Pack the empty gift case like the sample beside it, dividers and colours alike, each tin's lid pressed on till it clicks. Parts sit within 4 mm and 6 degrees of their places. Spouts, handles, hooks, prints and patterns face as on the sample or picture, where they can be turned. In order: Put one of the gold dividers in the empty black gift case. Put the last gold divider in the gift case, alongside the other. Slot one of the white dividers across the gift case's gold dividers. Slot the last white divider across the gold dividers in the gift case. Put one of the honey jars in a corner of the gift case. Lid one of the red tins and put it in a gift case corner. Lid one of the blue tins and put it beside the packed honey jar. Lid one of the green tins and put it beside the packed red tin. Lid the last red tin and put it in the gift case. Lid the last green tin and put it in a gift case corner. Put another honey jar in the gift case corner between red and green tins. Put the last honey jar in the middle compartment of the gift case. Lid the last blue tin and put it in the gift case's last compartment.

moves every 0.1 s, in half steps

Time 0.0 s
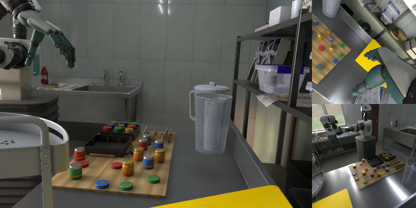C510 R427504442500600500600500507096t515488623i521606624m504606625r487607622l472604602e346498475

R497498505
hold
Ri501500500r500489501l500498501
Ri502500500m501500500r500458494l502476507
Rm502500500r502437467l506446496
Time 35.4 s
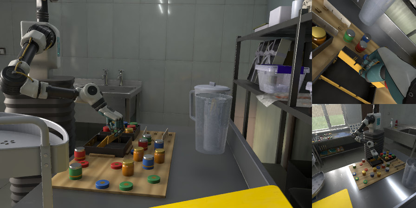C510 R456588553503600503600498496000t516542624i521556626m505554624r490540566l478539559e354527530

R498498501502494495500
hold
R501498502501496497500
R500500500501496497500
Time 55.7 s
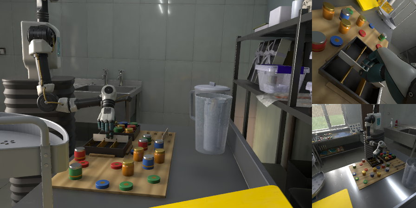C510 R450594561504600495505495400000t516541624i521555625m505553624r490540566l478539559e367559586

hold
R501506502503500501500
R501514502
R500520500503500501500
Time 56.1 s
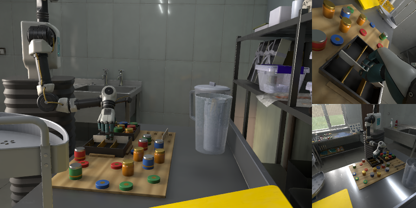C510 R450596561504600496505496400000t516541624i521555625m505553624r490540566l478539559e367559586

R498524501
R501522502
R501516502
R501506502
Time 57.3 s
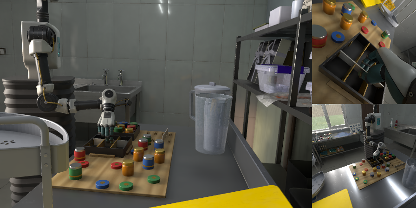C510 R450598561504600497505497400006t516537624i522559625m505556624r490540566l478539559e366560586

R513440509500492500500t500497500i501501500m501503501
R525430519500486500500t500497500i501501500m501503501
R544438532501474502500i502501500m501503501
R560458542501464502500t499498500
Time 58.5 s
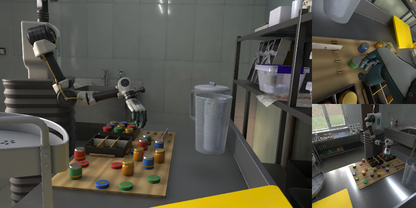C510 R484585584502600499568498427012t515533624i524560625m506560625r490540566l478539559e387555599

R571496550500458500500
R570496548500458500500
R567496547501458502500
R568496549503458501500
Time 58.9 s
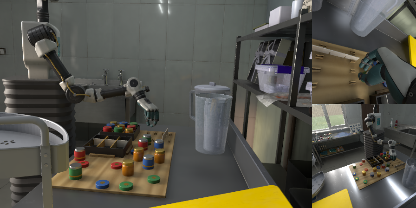C510 R499585593500600499586499449012t515533624i524560625m506560625r490540566l478539559e396550603

R570498548502458499500
R570500548500460500500
R564510545500462500500
R556520542500466500500
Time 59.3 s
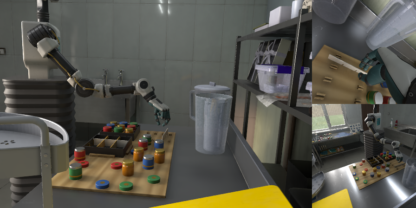C510 R512587602500600500597500474012t515533624i524560625m506560625r490540566l478539559e407542606

R539532530500474500500
R522534518502484499500
R508524507
hold
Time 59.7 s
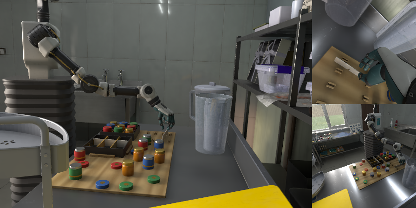C510 R517593605500600500599500484012t515533624i524560625m506560625r490540566l478539559e413536607

hold
hold
R496496502
R496502502
R496512502498500501500
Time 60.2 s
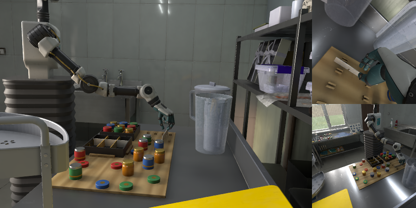C510 R517593605500600500599500484012t515533624i524560625m506560625r490540566l478539559e413536607

R496522500
R496524502
R496522502
R498520501
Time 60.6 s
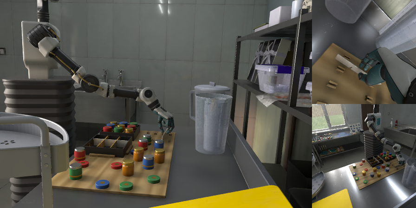C510 R517598605499600500599501484012t515533624i524560625m506560625r490540566l478539559e414535607

R498516501
hold
hold
R496496502
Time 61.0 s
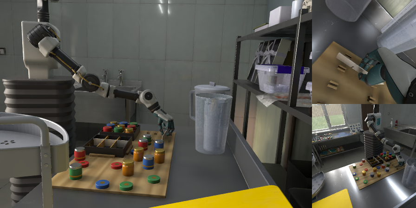C510 R517601605500600500599500484012t515533624i524560625m506560625r490540566l478539559e415535607

hold
Rt501506500i498497500m499496500
Rt501507500
Rt501508499i498497500m499495499
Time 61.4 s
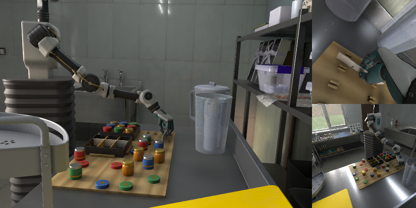C510 R517601605500600500599500484004t516538624i522558625m505557625r490540566l478539559e415535607

Rt501506499i499495499m499495498
Ri499495499
Rt500506498i499494498m500495498
Rt500509497i499493497m500495498
Rt501512496i500493497m500495498
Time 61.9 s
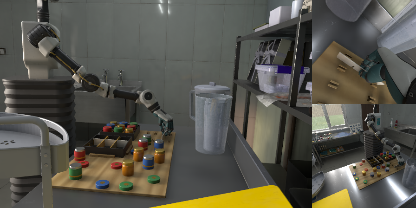C510 R517601605500600500599500484000t516540624i521554624m504554624r490540566l478539559e414535607

Rt501514495i500493497m501495498
Rt501515495
Rt501516494m501494497
hold
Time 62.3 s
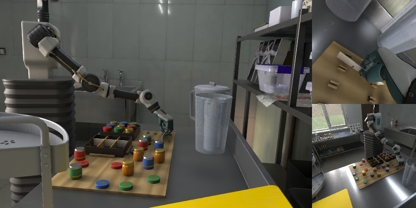C510 R517601605500600500599500484000t516541624i521555624m505554624r490540566l478539559e414535607

hold
hold
hold
R496494500
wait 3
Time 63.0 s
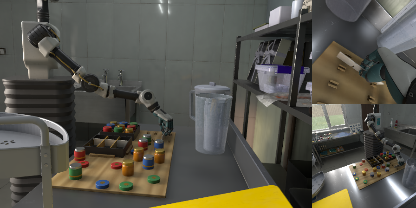C510 R516601605500600500599500484000t516541624i521555624m505554624r490540566l478539559e414535607

R498478501
R497458499
R492430497499504498500
R482416491499510498500
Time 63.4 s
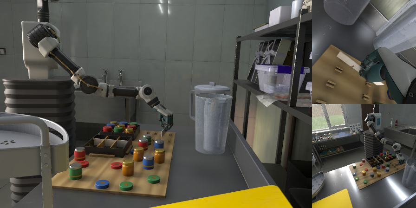C510 R516594604500600500599500483000t516541624i521555624m505554624r490540566l478539559e412537607

R463420474500522500500
R443438456500534500500
R430464443500542500500
R429482441500544500500
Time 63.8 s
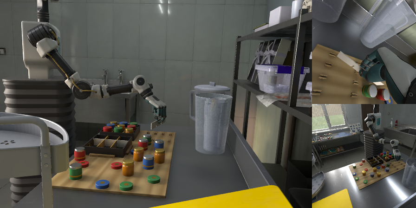C510 R505582596501600500592499461000t516541624i521555624m505554624r490540566l478539559e404545604

R429494441500544500500
R432496442500542500500
R430496443500542500500
R430496443500544500500
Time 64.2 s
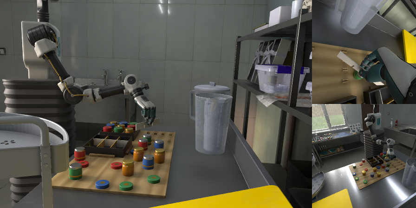C510 R492581584501600500577499436000t516541624i521555624m505554624r490540566l478539559e395551599

R430498443500544500500
R429498441499544498500
R432496442499542498500
R432496442498542501500
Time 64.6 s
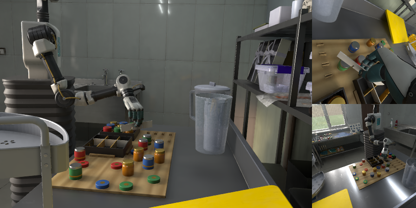C510 R478581572503600500555498416000t516541624i521555624m505554624r490540566l478539559e387555593

R433496444500542500500
R431498445500542500500
R431498445500542500500
R431496445500542500500
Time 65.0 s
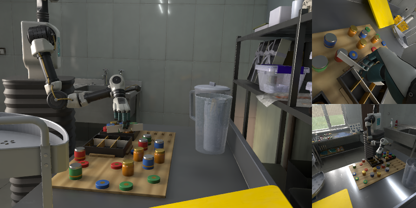C510 R467581562503600499532499405000t516541624i521555624m505554624r490540566l478539559e380556584

R431496445500544500500
R433498444500544500500
R436508447500540500500
R443516452500534500500
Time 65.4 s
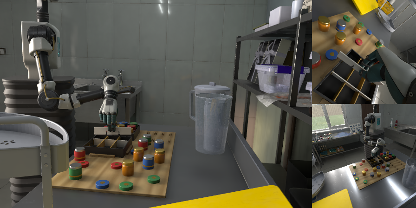C510 R452583550503600499501499400000t516541624i521555624m505554624r490540566l478539559e373555573

R457528467499526503500
R475530481499516503500
R488524495
hold
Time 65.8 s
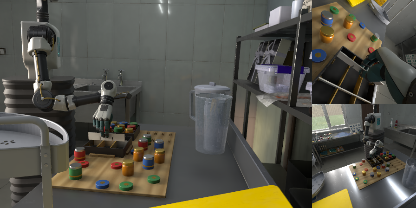C510 R448588546502600498491499400000t516541624i521555624m505554624r490540566l478539559e370555569

hold
R501496502
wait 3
R502498504
hold
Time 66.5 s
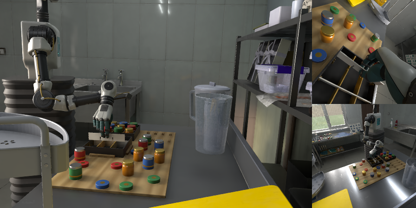C510 R448588546502600498491499400000t516541624i521555624m505554624r490540566l478539559e370555569

hold
hold
R501498502500496500500
R501500502501494502500
R501500502502492504500
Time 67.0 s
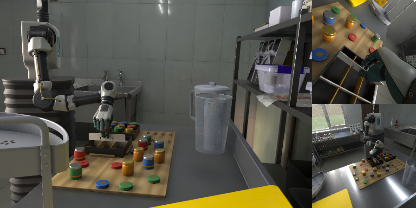C510 R448588546502600499493499400000t516541624i521555624m505554624r490540566l478539559e370555569

R501502502502494504500
R503504501
R501506502499496503500
R501506502
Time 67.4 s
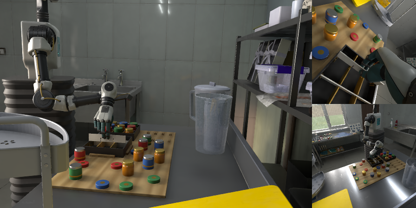C510 R448589546500600499496499400000t516541624i521555624m505554624r490540566l478539559e370555569

R499504503
R499504503
R499504503
R498504501
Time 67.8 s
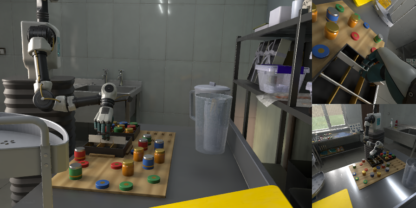C510 R448591546499600499497499400000t516541624i521555624m505554624r490540566l478539559e370555570

R500504500
hold
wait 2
R499498503
R499500503502502499500
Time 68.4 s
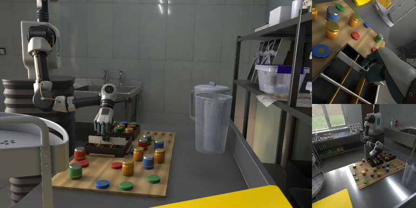C510 R448592546499600499497499400000t516541624i521555624m505554624r490540566l478539559e369555570

R499502503
R499502503
R499504503
R499504503
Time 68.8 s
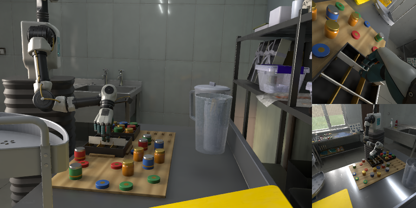C510 R448593546499600500496500400000t516542624i521555624m505554624r490540566l478539559e369555570

hold
hold
hold
R501498502500498504500
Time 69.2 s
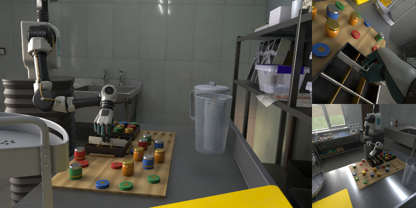C510 R448593546499600500496500400000t516542624i521555624m505554624r490540566l478539559e369555570

R501496502
R501494502500498504500
R500496500498498501500
R500498500499500498500
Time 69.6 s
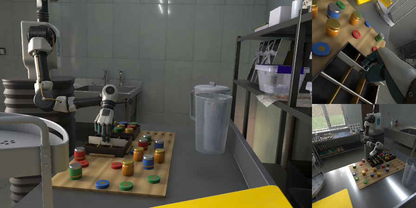C510 R448593546497600500498500400000t516542624i521555624m505554624r490540566l478539559e370555570

R498500501500500496500
R499500503499500494500
R499500503
R499500503
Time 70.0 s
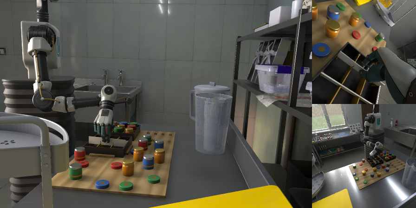C510 R448593546500600499498499400000t516542624i521555624m505553624r490540566l478539559e369555570

hold
hold
R501496502499500503500
R501494502500498504500
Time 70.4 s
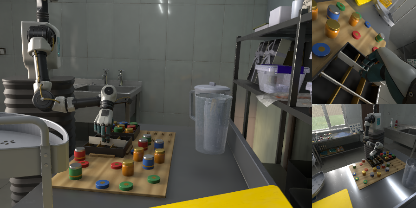C510 R448594546499600499498499400000t516542624i521555624m505554624r490540566l478539559e369555570

hold
hold
R501498502499500498500
R499498503498500496500
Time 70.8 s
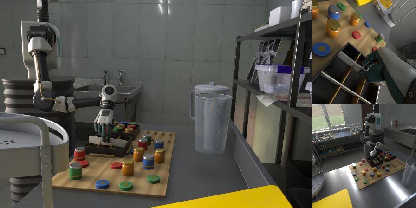C510 R449593546498600499499499400000t516542624i521555624m505553624r490540566l478539559e369555570

R499500503499500494500
R498500501
R498500501
R498500501499500498500
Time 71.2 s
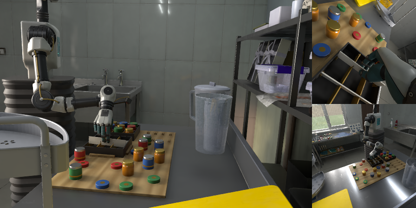C510 R448594546501600499499499400000t516542624i521555624m505553624r490540566l478539559e368555570

hold
hold
R499498503
R499496503499500503500
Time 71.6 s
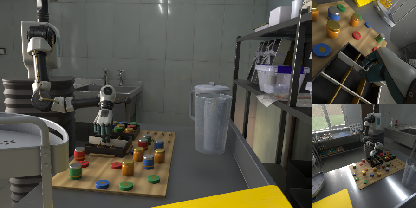C510 R448594546502600499499499400000t516542624i521555624m505553624r490540566l478539559e368555570

R501494502500498504500
R501492502
hold
R499496503499500498500
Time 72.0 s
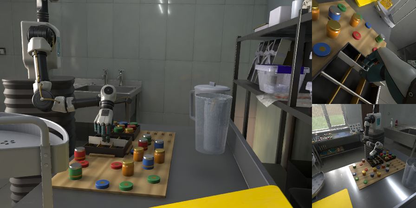C510 R448593546500600499500499400000t516542624i521555624m505553624r490540566l478539559e368555570

R498500501498500496500
R498500501497500495500
R499500503
R499500503500500496500
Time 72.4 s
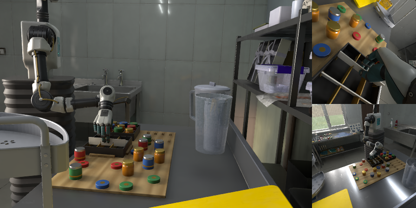C510 R448594546502600498500498400000t516542624i521555624m505553624r490540566l478539559e367556570

hold
hold
hold
R499506503
R499514503501498502500
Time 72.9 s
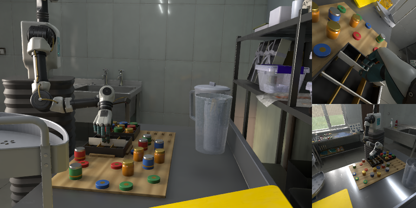C510 R448594546503600498500498400000t516542624i521555624m505553624r490540566l478539559e366556570

R499522503
R499524503
R499520503
R499516503
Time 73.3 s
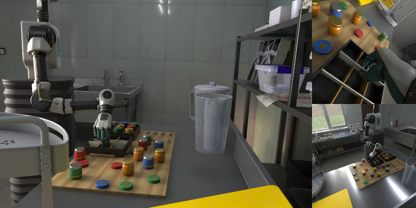C510 R448599546503600499500499400000t516542624i521555624m505553624r490540566l478539559e366556571

hold
hold
hold
R498498501500502500500t499501500i500496499m500499500
Rt499500500i500499500m500499500
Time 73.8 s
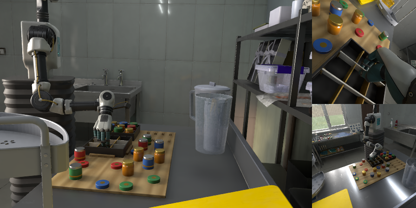C510 R448600546503600499500499400000t516541624i521555625m505554624r490540566l478539559e366556571

Rt500498500i500502500m500502500
R501496502t500497500i500504500m500504500
R501482502t500488500i500512500m500512500
R502462499500498500500t499476500i500522501m500522501
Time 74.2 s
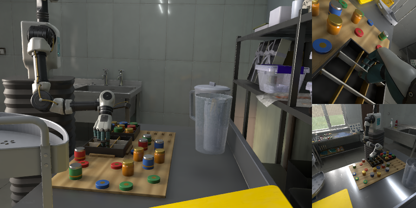C510 R448599546502600499499499400009t516536624i522561625m505559624r490540566l478539559e366556571

R507440488500494500500t499477500i501520501m501521501
R516430470500490500500i502512500
R533442440500482500500
R547464413499474503500m501502500
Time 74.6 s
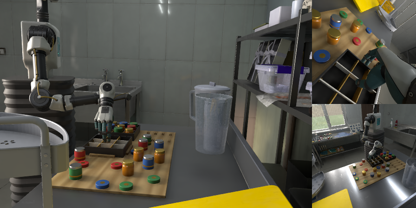C510 R451588540503600499506499400052t515513624i523580625m506580625r490540566l478539559e368552562

R555482398499470503500
R558492394501468502500
R558496394500468500500
R557496392500468500500
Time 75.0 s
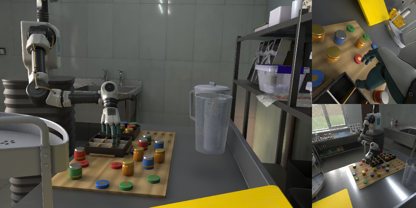C510 R462586520501600500527500404053t515513624i524581625m506581625r490540566l478539559e374541547

R557496392500468500500
R556496395500468500500
R553500403499472498500
R547504413497474499500
